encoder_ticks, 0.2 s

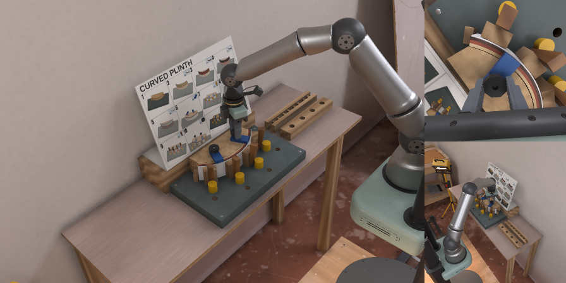R joints -19 34 11 86 -7 60 -35, 549 262 978, 0 0 -100, -92 39 0, 32. Torso joints 506. Base. Camera -337 1166 1958, 58 -52 -63, -71 -70 -7
1829,2438,2179,3032,1966,2731,1655,32,506,0,0,2048

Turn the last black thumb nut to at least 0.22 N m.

1781,2432,2108,3036,2012,2724,1937,0,506,0,0,2048
